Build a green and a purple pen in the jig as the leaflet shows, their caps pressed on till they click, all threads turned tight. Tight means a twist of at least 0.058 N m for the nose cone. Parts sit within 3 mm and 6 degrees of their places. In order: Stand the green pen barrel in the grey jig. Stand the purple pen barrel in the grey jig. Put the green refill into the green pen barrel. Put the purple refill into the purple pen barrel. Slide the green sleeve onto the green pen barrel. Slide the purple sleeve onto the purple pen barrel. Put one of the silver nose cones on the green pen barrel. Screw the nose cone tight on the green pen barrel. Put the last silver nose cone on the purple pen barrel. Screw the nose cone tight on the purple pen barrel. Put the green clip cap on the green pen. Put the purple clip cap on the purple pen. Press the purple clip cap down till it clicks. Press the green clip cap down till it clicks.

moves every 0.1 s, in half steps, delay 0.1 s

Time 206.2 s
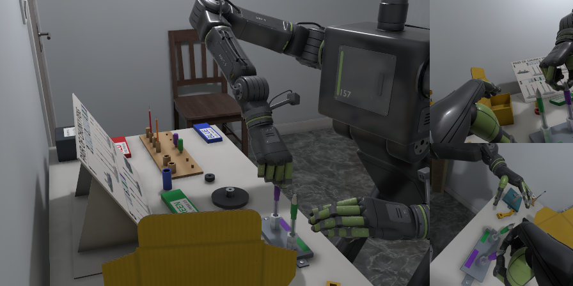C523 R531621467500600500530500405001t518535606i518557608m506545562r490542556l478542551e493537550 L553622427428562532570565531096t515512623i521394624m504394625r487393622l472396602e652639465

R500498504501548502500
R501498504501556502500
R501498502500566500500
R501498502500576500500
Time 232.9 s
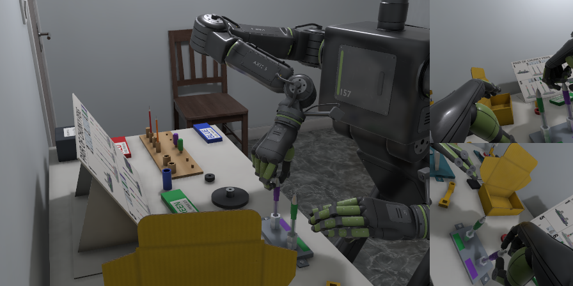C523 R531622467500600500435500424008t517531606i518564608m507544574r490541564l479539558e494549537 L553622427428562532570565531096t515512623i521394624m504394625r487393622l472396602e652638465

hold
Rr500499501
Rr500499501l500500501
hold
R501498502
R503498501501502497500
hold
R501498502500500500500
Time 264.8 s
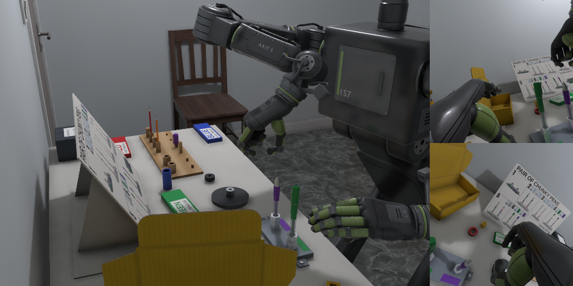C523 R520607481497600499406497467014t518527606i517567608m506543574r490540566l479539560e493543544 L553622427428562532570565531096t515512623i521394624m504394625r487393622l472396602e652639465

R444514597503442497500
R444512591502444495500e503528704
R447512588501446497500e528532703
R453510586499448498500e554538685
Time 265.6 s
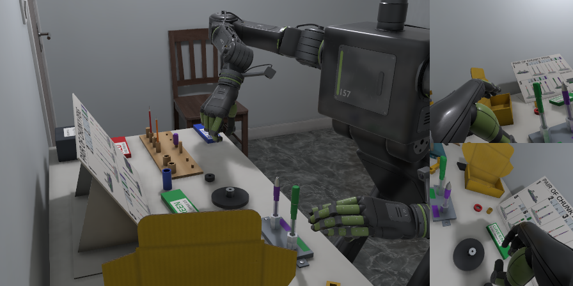C523 R500613517500600499455499411014t518527606i517567608m506543574r490540566l479539560e507558615 L553621427428562532570565530096t515512623i521394624m504394625r487393622l472396602e652639465

R468508563501460502500
R467508559501460502500
R467508559501460502500
R465510562502458499500
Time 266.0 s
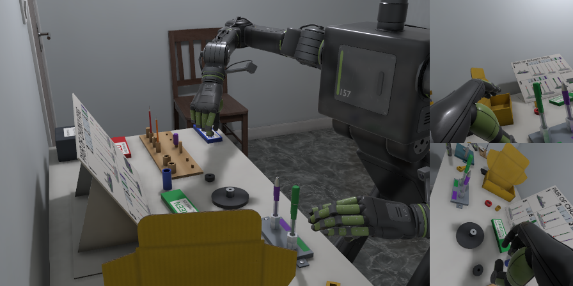C523 R493615530500600498482498402014t518527606i517567608m506543574r490540566l479539560e519563627 L553621427428562532570565530096t515512623i521394624m504394625r487393622l472396602e652639464

R464510564502456499500
R461510572503452501500
R454510583503446501500
R449512592500442500500
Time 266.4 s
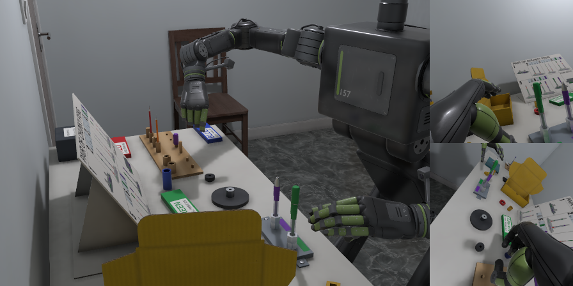C523 R484617546500600500516500401014t518527606i517567608m506543574r490540566l479539560e522565629 L553621427428562532570565530096t515512623i521394624m504394625r487393622l472396602e652639465

R446514597500440500500
R446514597501442502500
R446514597503444501500
R446516597503448501500
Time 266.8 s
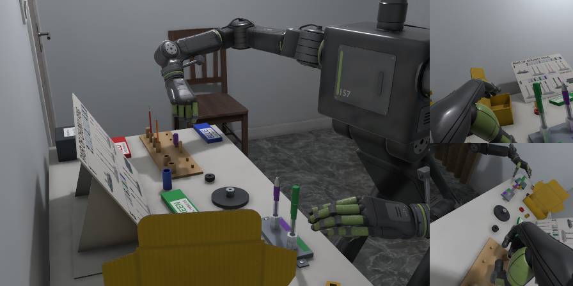C523 R472620568500600499555499416014t518527606i517567608m506543574r490540566l479539560e517563626 L553621427428562532570565530096t515512623i521394624m504394625r487393622l472396602e652639465

R451524586503454501500e461488463
R458534575504460500500e458488462 Le501496502
R473544548504470500500e468496465
R487546522503480503500e476502475
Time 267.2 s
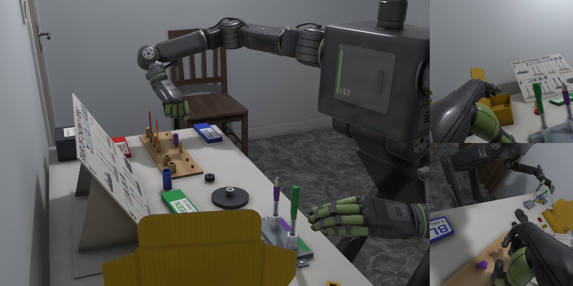C523 R463628583501600499576499435014t518527606i517567608m506543574r490540566l479539560e510562618 L553622427428562532570565531096t515512623i521394624m504394625r487393622l472396602e652638465

R498528505503490501500
hold
hold
R502498499
hold
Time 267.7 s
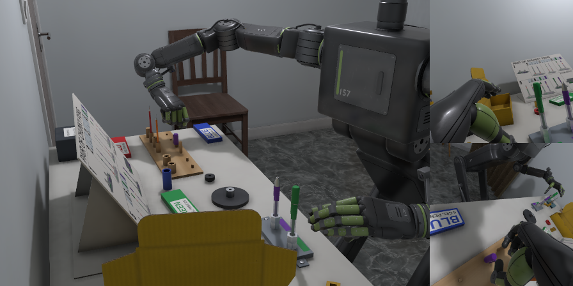C523 R463632584500600500579500438014t518527606i517567608m506543574r490540566l479539560e508562617 L553621427428562532570565530096t515512623i521394624m504394625r487393622l472396602e652638465

hold
R501498497
R502498495
hold
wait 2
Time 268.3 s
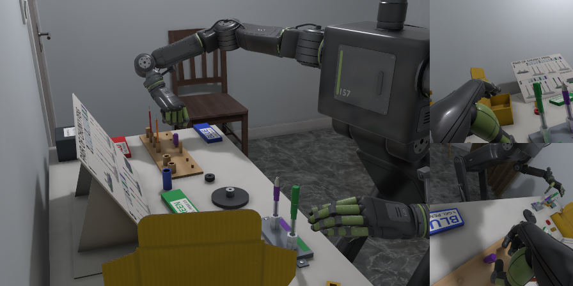C523 R463632584500600500579500438014t518527606i517567608m506543574r490540566l479539560e508562617 L553621427428562532570565530096t515512623i521394624m504394625r487393622l472396602e652638465

R501522497
R501546497501500502500
R501550497
R502536499
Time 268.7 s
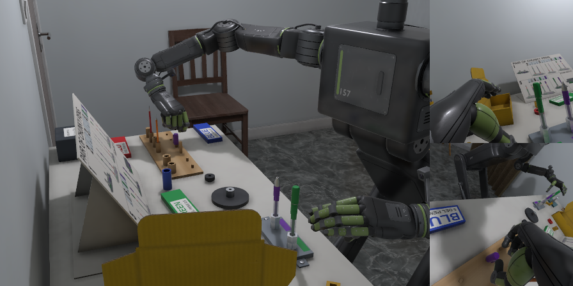C523 R463638584500600501579501438014t518527606i517567608m506543574r490540566l479539560e507563615 L553621427428562532570565530096t515512623i521394624m504394625r487393622l472396602e652638465

R502518499
R502504499
hold
hold
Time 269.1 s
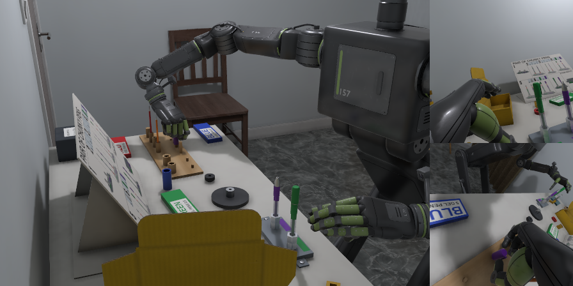C523 R463642584499600500579501438014t518527606i517567608m506543574r490540566l479539560e506564614 L553621427428562532570565530096t515512623i521394624m504394625r487393622l472396602e652638465

Rt500505500i501495500
hold
Ri501495500
Ri500495500
Rt500501500i500495500
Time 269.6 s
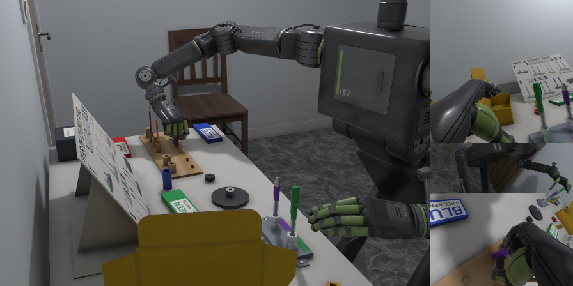C523 R463642584499600500579501438006t518531606i518562608m506543574r490540566l479539560e506564614 L553621427428562532570565530096t515512623i521394624m504394625r487393622l472396602e652638465

Rt500502500i500495500
Rt500500499i500498498l500500499
Rt500502498i500497497m500500497r500500497l500500497
hold
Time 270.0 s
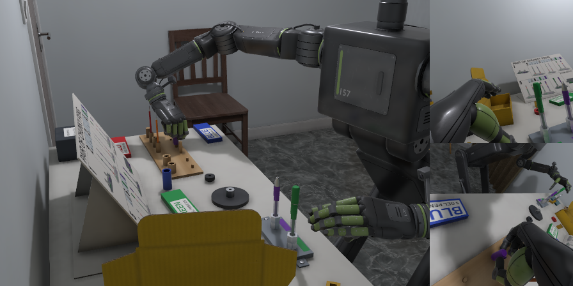C523 R463642584499600500579501438005t517531606i518559608m507543574r490540566l479539559e506564614 L553621427428562532570565530096t515512623i521394624m504394625r487393622l472396602e652638465

Rt501504499i501496499m500500497r500500497l501500497
Rt500503499m500500497r500500497l501501498
Rm500500497l500500498
Rm500500497r499500497l500500498
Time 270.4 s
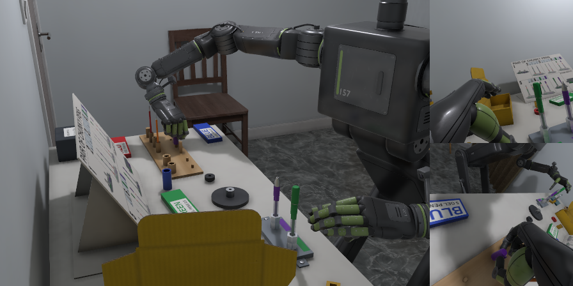C523 R463642584499600500579501438004t518533606i519559608m507544569r491540562l479540556e506564614 L553621427428562532570565530096t515512623i521394624m504394625r487393622l472396602e652638465

R501482497
R501456497m500500497r500501498l500501498
R505430492
R513412478500504500500
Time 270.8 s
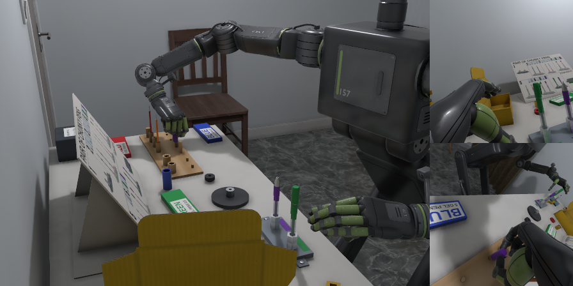C523 R463636583499600500579501438004t518533606i519560608m507544566r490541559l479540553e508563617 L553621427428562532570565530096t515512623i521394624m504394625r487393622l472396602e652638465

R528416455500514500500m500501499r499501499l500501499
R542440429502522499500
R552460410499530498500
R558472402499534498500
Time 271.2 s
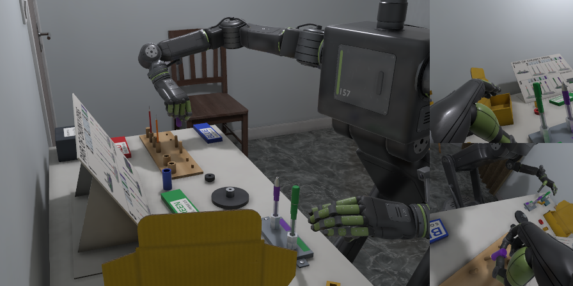C523 R469621572499600501571501430004t518533606i519560608m507544564r490542558l478541552e514562622 L553621427428562532570565530096t515512623i521394624m504394625r487393622l472396602e652638465

R559478399500536500500
R559478399500538500500
R558478402497540499500
R558480402497542499500
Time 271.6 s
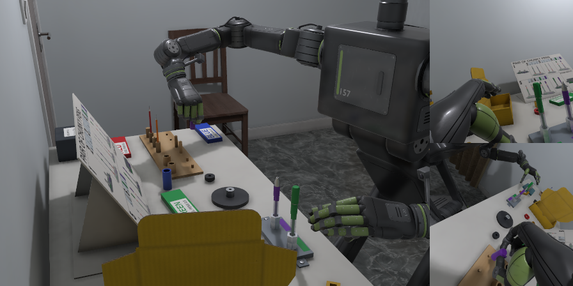C523 R482616551499600501550502413004t518533606i519560608m507545564r490542558l478541552e516563625 L553621427428562532570565530096t515512623i521394624m504394625r487393622l472396602e652638465

R559480399498544501500
R558478397498544501500
R554480405497542499500e474480476 Le500502500
R551482413497540499500
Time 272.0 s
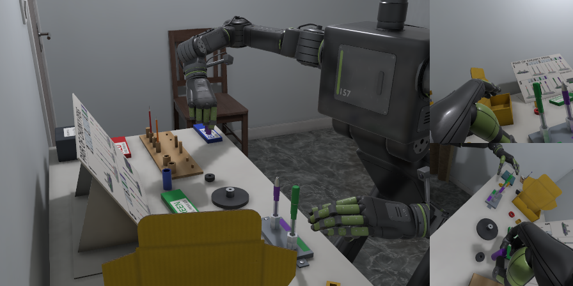C523 R494612530500600501521501402004t518533606i519560608m507545564r490542558l478541552e513560622 L553621427428562532570565530096t515512623i521394624m504394625r487393622l472396602e652638465

R545482419498538501500
R544486424500534500500
R544486428500532500500
R544484428499532498500
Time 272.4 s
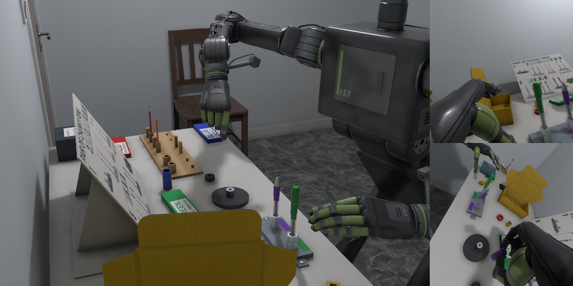C523 R503609514499600501495501400004t518533606i519560608m507545564r490542558l478541552e504554611 L553621427428562532570565530096t515512623i521394624m504394625r487393622l472396602e652639465

R543484426497534499500e455456419
R542484425500534500500e455450401
R547482419500534500500e459448379
R554480410500538500500e465448355
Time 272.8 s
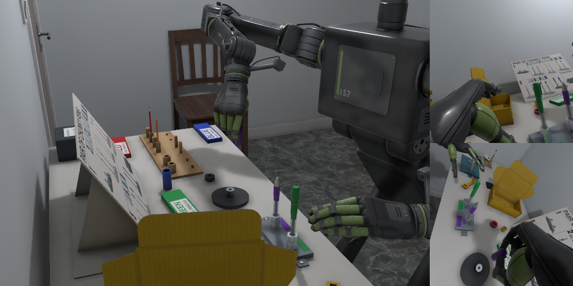C523 R512606498500600501472501404004t518533606i519560608m507545564r490542558l478541552e495544590 L553621427428562532570565530096t515512623i521394624m504394625r487393622l472396602e652639465

R558478404497538499500e483450338
R559478401497538499500e499454336
R553486408500534500500e513464346
R549500420500528500500e523480366
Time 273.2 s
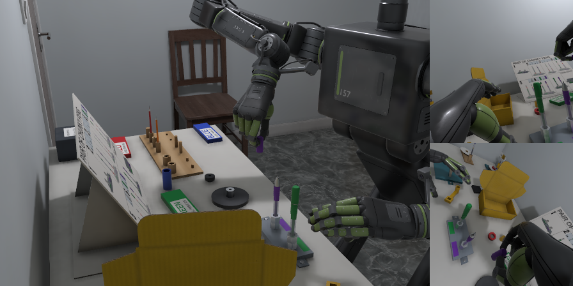C523 R524602477500600500447500415004t518533606i519560608m507545564r490542558l478541552e494534556 L553622427428562532570565531096t515512623i521394624m504394625r487393622l472396602e652639464

R537516444498520501500e521498401
R521534471498514501500e511514436
R507534491
hold
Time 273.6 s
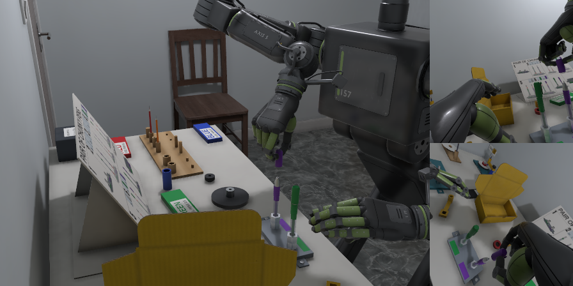C523 R531606467500600501436500423004t518533606i519560608m507545564r490542558l478541552e497536540 L553622427428562532570565531096t515512623i521394624m504394625r487393622l472396602e652639464

R500502504
R501498504
hold
hold
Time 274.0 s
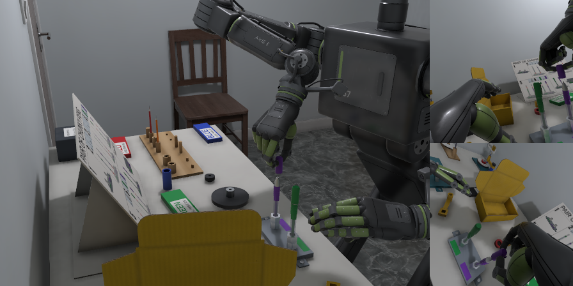C523 R531608467500600500436500423004t518533606i519560608m507545564r490542558l478541552e496536540 L553622427428562532570565531096t515512623i521394624m504394625r487393622l472396602e652639465

Rt500502499i500495497r500501499
R500498504
R500498504500502500500
hold
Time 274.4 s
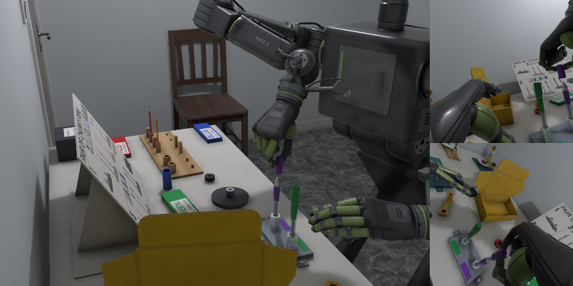C523 R531608467500600500436500423004t518533606i518559608m507545564r490542557l478541552e496536540 L553622427428562532570565531096t515512623i521394624m504394625r487393622l472396602e652639465

hold
R500504504497500503500
R498512507496500506500
R500514506
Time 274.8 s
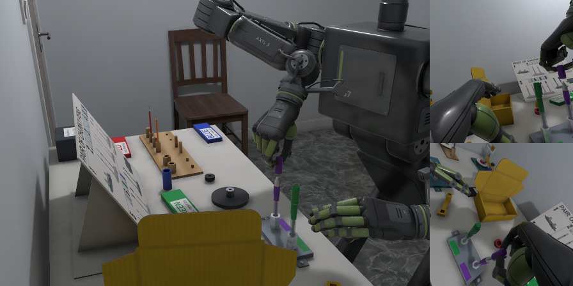C523 R531609467498600499435498424004t518533606i518559608m507545564r490542557l478541552e496537540 L553622427428562532570565531096t515512623i521394624m504394625r487393622l472396602e652639464

R501514504
R501520502
R501524502
R499524503498500501500
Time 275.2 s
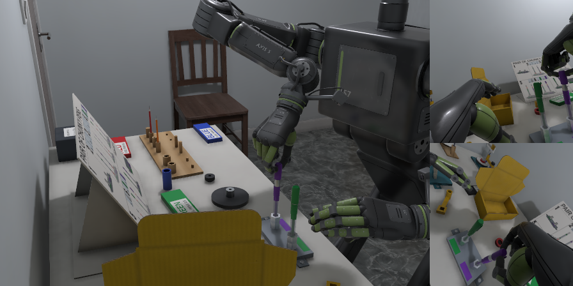C523 R531614467497600499435497424004t518533606i518559608m507545564r490542557l478541552e496540538 L553622427428562532570565531096t515512623i521394624m504394625r487393622l472396602e652639464

R499518503
R501510502
hold
hold
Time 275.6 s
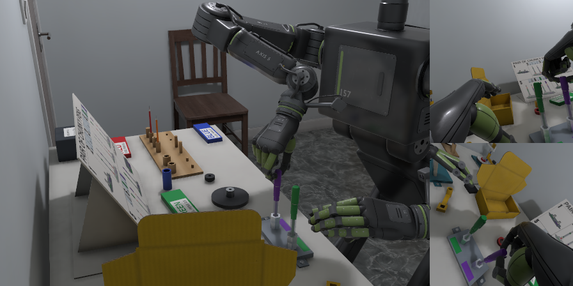C523 R531616467497600498435496424004t518533606i518559608m507545564r490542557l478541552e495542537 L553622427428562532570565531096t515512623i521394624m504394625r487393622l472396602e652639464

Rt500501499i501496498
Rt500501500i500499500
Rt500499500i500501500
Rt500496500i500503500
Rt500494500i500505499
Rt499493501i499507499m500499504r500498503l500499502
Rt499497500i499505500m500499507r500497504l501497503
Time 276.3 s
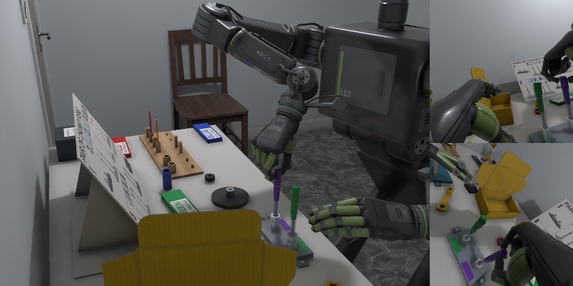C523 R531616467497600498435496424013t518527606i518565607m507544565r490542558l478541553e495542537 L553622427428562532570565531096t515512623i521394624m504394625r487393622l472396602e652639464

Rm500499507l501498504
Rt500501500m500500505r500500505
Rm500500503
Rr500501503l500500502
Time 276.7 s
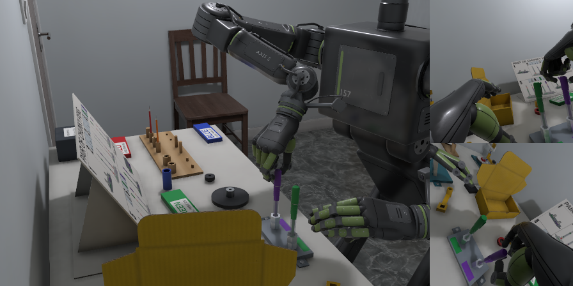C523 R531616467497600498435496424014t517526606i517568608m507543573r490540564l479539557e495542537 L553622427428562532570565531096t515512623i521394624m504394625r487393622l472396602e652639464

Rr500500502
Rl500500502
R501494502
R501480502
R501466502e505472509
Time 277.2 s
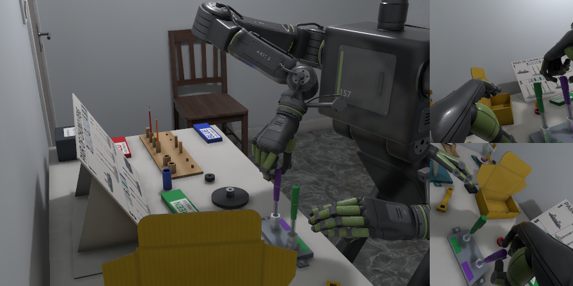C523 R531615467497600498435497424014t517527607i517568608m507543574r490540566l478539559e495541538 L553622427428562532570565531096t515512623i521394624m504394625r487393622l472396602e652639464

R501464504503500497500
R501472504504500494500
R501484502502500495500
R501492502
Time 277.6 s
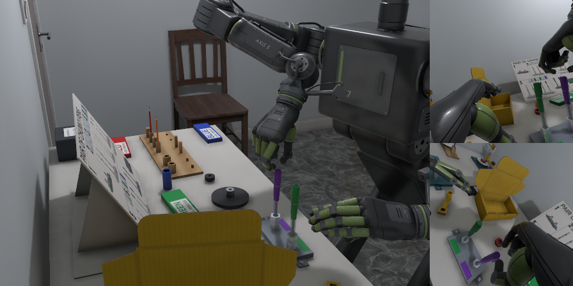C523 R531609467500600500435500424014t517527607i517568608m507543574r490540566l478539559e496537540 L553622427428562532570565531096t515512623i521394624m504394625r487393622l472396602e652639465

hold
hold
Rt500505500i500495500
hold
Ri501495500
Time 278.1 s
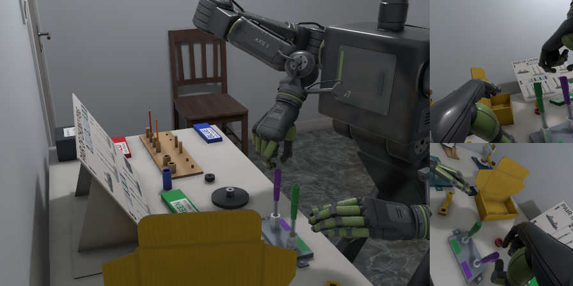C523 R531609467500600500435500424009t517530607i518564608m507543574r490540566l478539559e496537540 L553622427428562532570565531096t515512623i521394624m504394625r487393622l472396602e652639465

Ri501495500
Rt500501500i500495500
Rt500502500i500495500
Rt500503500i500495500
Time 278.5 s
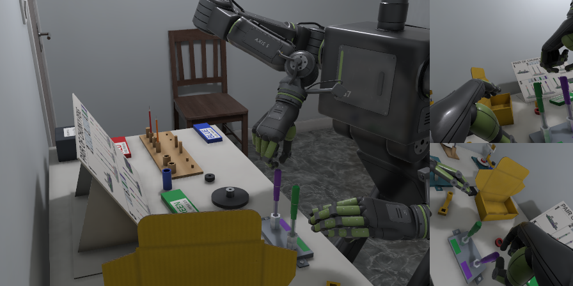C523 R531609467500600500435500424004t517532607i518558608m507543574r490540566l478539559e496537540 L553622427428562532570565531096t515512623i521394624m504394625r487393622l472396602e652639465

Rt501504500i501495500
Ri501495500
Rt500503500i500495500
Rt500503500
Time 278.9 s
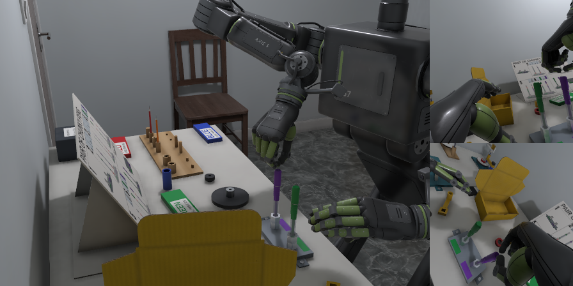C523 R531609467500600500435500424000t518536607i519552608m507543574r490540566l478539559e496537540 L553622427428562532570565531096t515512623i521394624m504394625r487393622l472396602e652639465

Rt500503500
Rt500504499
Rt500505499i500500499
Rt500502498i501497498
Rm500500498r500500498l501500499
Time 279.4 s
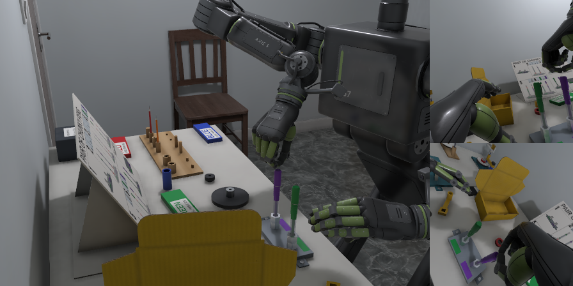C523 R531609467500600500435500424000t518540607i519552608m507543574r490540566l478539559e496537540 L553622427428562532570565531096t515512623i521394624m504394625r487393622l472396602e652639465

Rt500501498m500500497r500500497l501501498
R501500502t500502499m500500497r500500497l501500497
R501512502m500500497r500500497l500500498
R499524503r500501498l500500498
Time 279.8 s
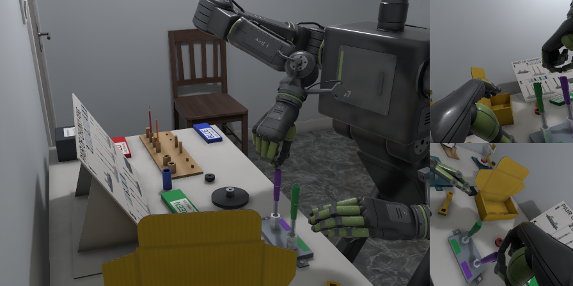C523 R531610467500600500435500424000t517539606i520550608m507543570r490540562l479539556e496537540 L553622427428562532570565531096t515512623i521394624m504394625r487393622l472396602e652639465

R499526503l500501499
R501522502500498500500m500500499r500501499
R501526504t501506498i501495498
R502532506t502514493i502488493
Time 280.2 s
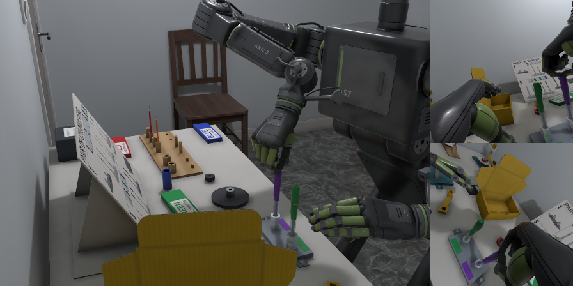C523 R531613467499600499436499423000t518539605i520550606m507543569r490541561l479540555e495540539 L553621427428562532570565530096t515512623i521394624m504394625r487393622l472396602e652638465

R500532506t503521487i503482487m500501498r500501498l500500499
Rm500500497r500500497l500501498
R498530507m500500497r500501497
Rm500500497r500501497l500501498
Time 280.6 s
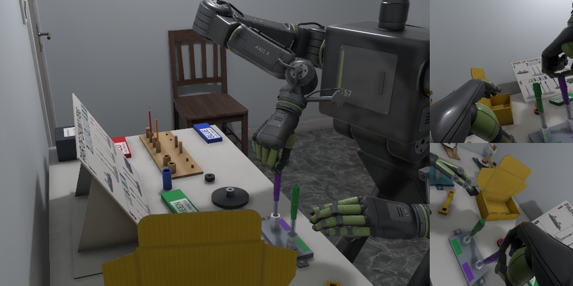C523 R531613467499600498436498423000t517540604i520550605m507544566r490542558l478541553e495540539 L553621427428562532570565530096t515512623i521394624m504394625r487393622l472396602e652638465

Rl500501498
Rm500501498
R498518507
R500492504r499501499e504484500
R505468490i504482487e512472493
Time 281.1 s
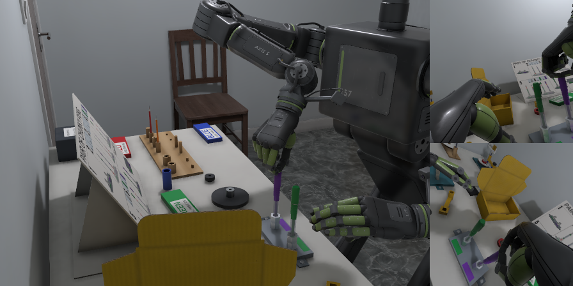C523 R531613467500600499436499423000t517540604i520550606m507545563r490542556l478542551e496539539 L553621427428562532570565531096t515512623i521394624m504394625r487393622l472396602e652639465

R513448461t504520486e522468473
R524452438t504521485e531476450
R531474422e534490432
R527500430e531506435
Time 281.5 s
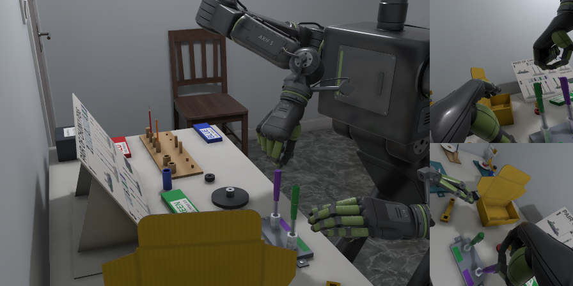C523 R534605457500600500436500423000t516541606i520550607m507545563r489543556l478542551e501535530 L553622427428562532570565531096t515512623i521394624m504394625r487393622l472396602e652639464

R518522455t505521485
R506530483
Rt504519487i504483487m500501499r500500499l500500499
Rt503514490i503487490m500501497r500501498l500501498
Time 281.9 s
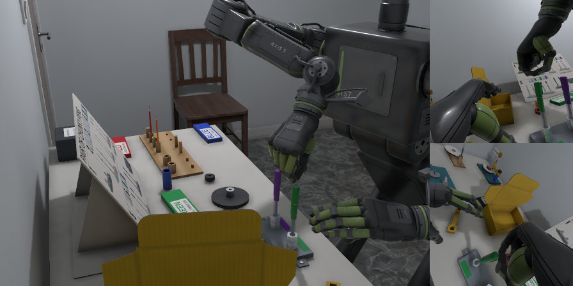C523 R538609449500600501436501423000t516541606i520550607m507545563r489543556l478542551e504538523 L553622427428562532570565531096t515512623i521394624m504394625r487393622l472396602e652639464

R501498504t502509493i502492493r500501498
Rt502505496i502496496m500501497r500501498l500501498
R501500502t501500498i501500499r500501498
R499510503500502500500t501499499i500501500m500499502r500500501l501499501
